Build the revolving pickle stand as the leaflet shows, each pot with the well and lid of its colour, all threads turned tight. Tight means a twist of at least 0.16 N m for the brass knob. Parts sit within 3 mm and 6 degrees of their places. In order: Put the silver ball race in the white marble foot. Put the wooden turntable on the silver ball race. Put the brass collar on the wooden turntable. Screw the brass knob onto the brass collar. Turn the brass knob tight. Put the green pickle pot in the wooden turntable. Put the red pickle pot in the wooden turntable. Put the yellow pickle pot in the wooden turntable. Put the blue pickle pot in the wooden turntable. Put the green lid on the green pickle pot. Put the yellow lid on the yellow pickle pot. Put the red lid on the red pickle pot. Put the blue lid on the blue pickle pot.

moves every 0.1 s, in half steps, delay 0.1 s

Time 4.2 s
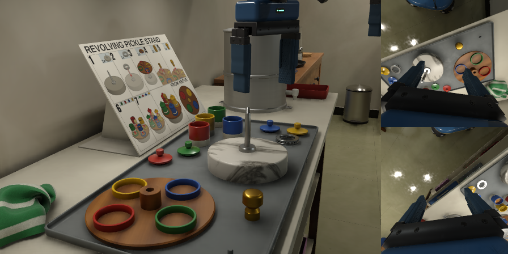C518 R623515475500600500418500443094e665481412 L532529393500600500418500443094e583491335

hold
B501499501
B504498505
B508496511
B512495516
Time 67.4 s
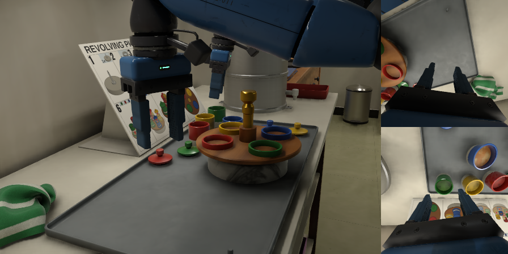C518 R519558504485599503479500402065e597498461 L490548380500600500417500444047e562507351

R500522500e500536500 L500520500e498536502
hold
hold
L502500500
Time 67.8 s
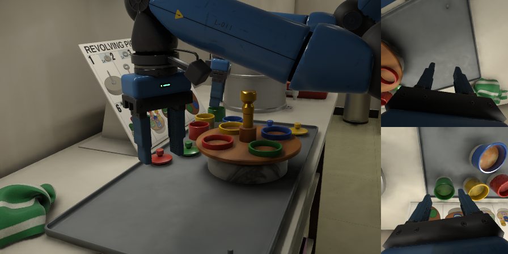C518 R519563504485599503479500402065e597505461 L489553380500600500417500444047e561514351

hold
hold
R500522500
R500542498
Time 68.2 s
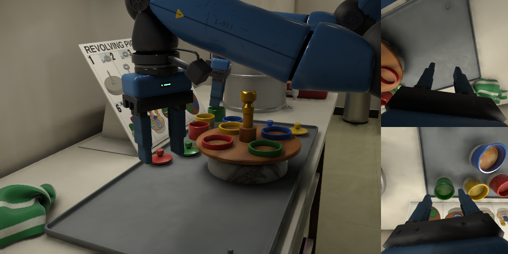C518 R519563504485599503479500402065e597505461 L490553380500600500417500444047e562513351

R500542498
R500530500
R502516500
hold
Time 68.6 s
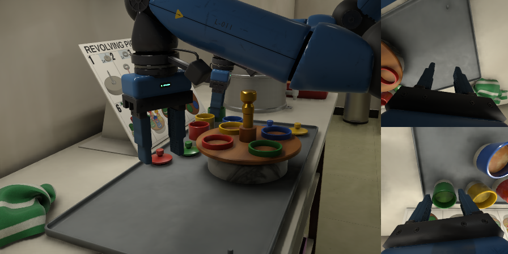C518 R519571504485599503479500402065e596505462 L490553380500600500417500444047e562513351

hold
hold
R500500500500500500477
hold
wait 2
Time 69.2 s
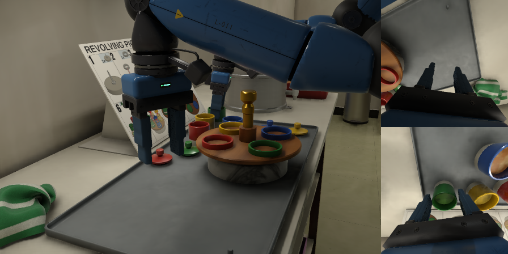C518 R519572504485599503479500402065e596505462 L490553380500600500417500444047e562513351

hold
hold
R500496500
R500480500
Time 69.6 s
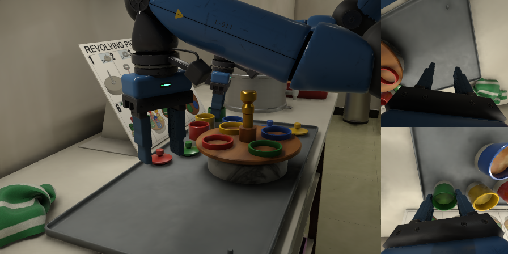C518 R519572504485599503479500402053e596505462 L490553380500600500417500444047e562513351

R503460495
R510442476
R521430456
R536438437
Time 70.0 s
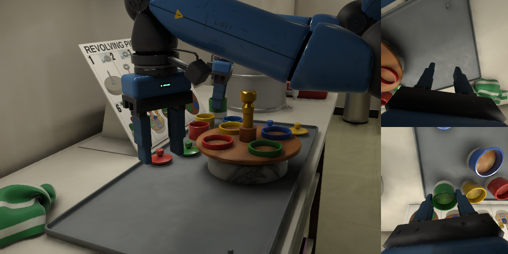C518 R521562500485599503479500402053e598507460 L490554380500600500417500444047e562513351

R548454423
R554468416500500498500
R558476415
R558484415
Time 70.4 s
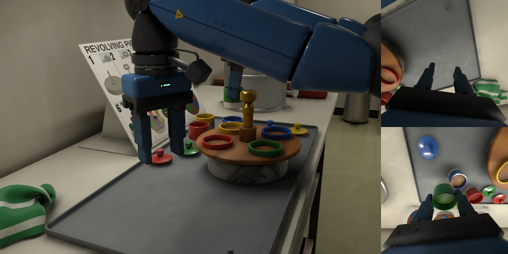C518 R531552484485599504479500402053e609514451 L490553380500600500417500444047e562513351

R558490411
R553492408
R549494406500500500500
R544496403
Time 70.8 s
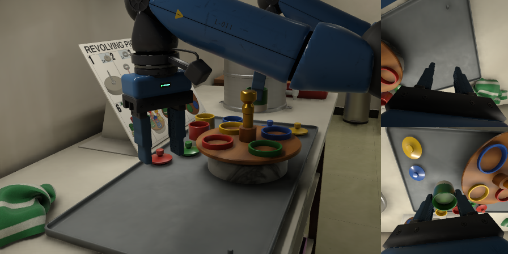C518 R543550464485599504479500402053e622519441 L490553380500600500417500444047e562513351

R538498400
R525500398
R513500396
R496502395
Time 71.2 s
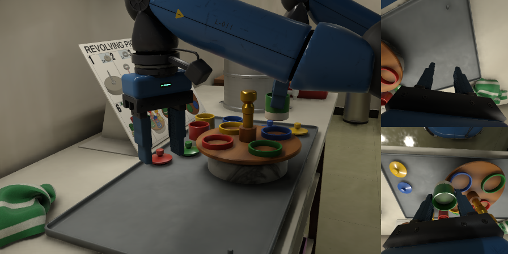C518 R550550442485599504479501402053e633521436 L490553380500600500417500444047e562513351

R480502396
R463502401
R452502409
R449502426
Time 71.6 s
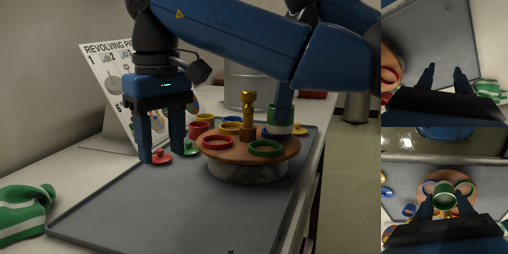C518 R545550421485599504479501402053e629520433 L490553380500600500417500444047e562513351

R454500445
R468500469
R485498486
hold
